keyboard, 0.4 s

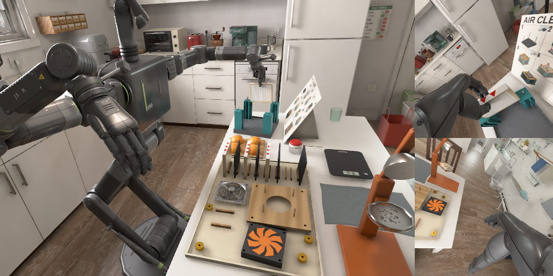R -185 292 469, 0 100 0, 78 0 -63, 96, tips 15 -12 123, 21 106 124, 4 106 125, -13 107 122, -28 104 102. L 291 450 1477, 4 100 -1, -41 0 -91, 10, tips 15 -34 124, 24 -59 125, 7 -59 126, -10 -43 56, -22 -42 51. Base. Camera 1452, -3 47 88, 100 6 0

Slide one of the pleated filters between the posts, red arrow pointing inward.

L> d3 f8 s1 i1 j1 x10
